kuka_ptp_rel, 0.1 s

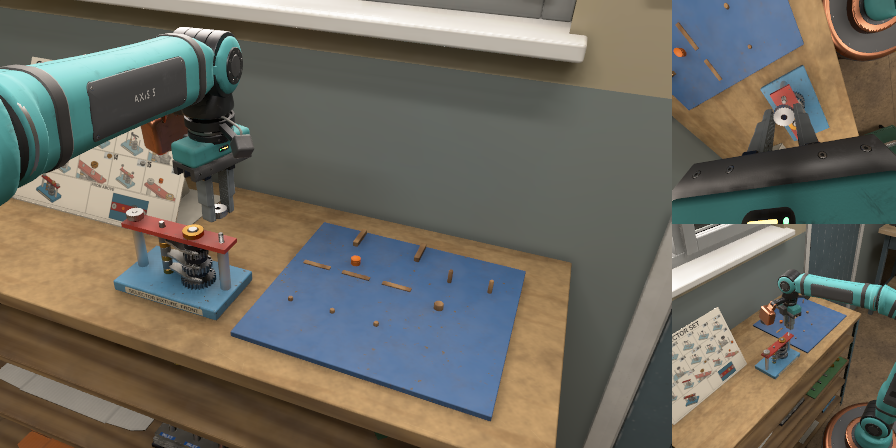R joints 11 -10 106 0 84 -69, 544 -92 174, 0 0 -100, -85 53 0, 27. Base. Camera -205 -327 619, 85 6 -52, 9 -100 3

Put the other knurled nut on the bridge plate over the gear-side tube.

GRIP(18.5)
